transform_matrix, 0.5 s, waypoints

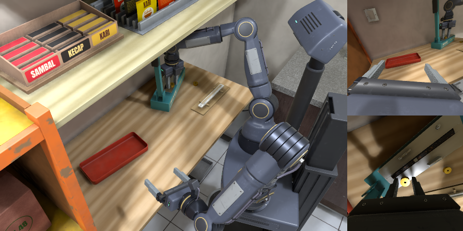R 499 -270 90, 0 0 -100, -54 -84 0, 36. L 365 295 153, 81 -58 -13, -59 -76 -27, 110. Base. Camera 176 830 998, 20 -69 -70, -96 -28 0
right matrix: 0.839 -0.544 0.001 0.499 -0.544 -0.839 0.002 -0.270 0.000 -0.002 -1.000 0.090; gripper: 0.036
left matrix: -0.058 -0.588 0.807 0.365 -0.299 -0.761 -0.575 0.295 0.952 -0.275 -0.132 0.153; gripper: 0.110
base: 0.000 0.000 0.000

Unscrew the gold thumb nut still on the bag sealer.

right matrix: 0.471 -0.882 -0.001 0.499 -0.882 -0.471 0.001 -0.270 -0.001 0.001 -1.000 0.090; gripper: 0.024
left matrix: -0.059 -0.587 0.807 0.364 -0.300 -0.761 -0.576 0.294 0.952 -0.275 -0.131 0.153
base: 0.000 0.000 0.001
